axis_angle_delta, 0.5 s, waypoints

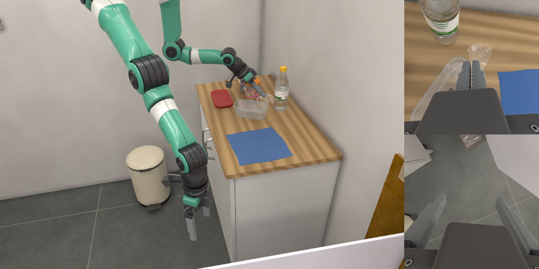R 360 -419 69, 0 0 -100, 0 -100 0, 80. L 343 307 120, 57 25 -78, 61 -76 21, 2. Base. Camera 654 -913 771, -38 73 -56, 91 42 -8

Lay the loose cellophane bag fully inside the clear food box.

right position: 0.0 0.0 0.0
left position: -5.8 0.3 0.3; rotation: -0.36 -0.22 0.91 21.9; gripper: 0.0
base: 0.0 0.0 0.0
